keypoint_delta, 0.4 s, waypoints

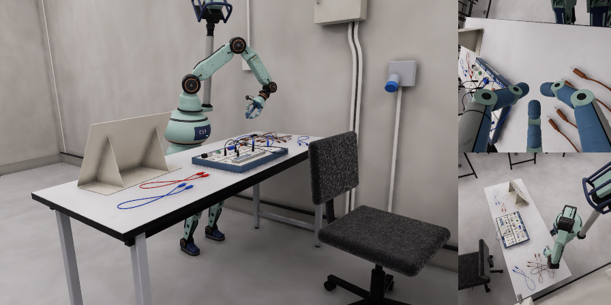R 117 263 2112, -59 66 -46, 53 75 40, 18, tips 0 -17 147, 15 9 146, -15 8 146. Base. Camera 1174, -1 23 97, 100 3 0

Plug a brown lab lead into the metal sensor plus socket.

R499500499500499500500499500t500500500i500500500m500500500 B509527500
